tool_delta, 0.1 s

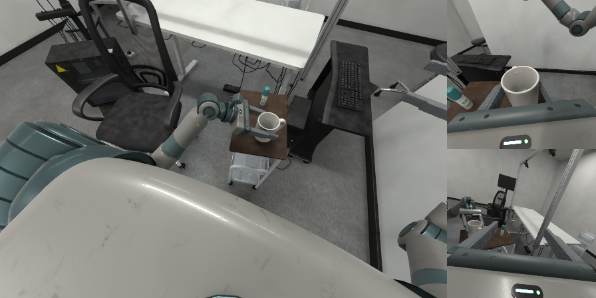R 527 292 347, -70 10 71, 70 -13 71, 128. L 185 494 340, 91 41 -2, -2 0 -100, 79. Camera 1204, 0 90 45, 100 0 0

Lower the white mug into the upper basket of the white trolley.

R500500500500500500500 L502500497500500500490
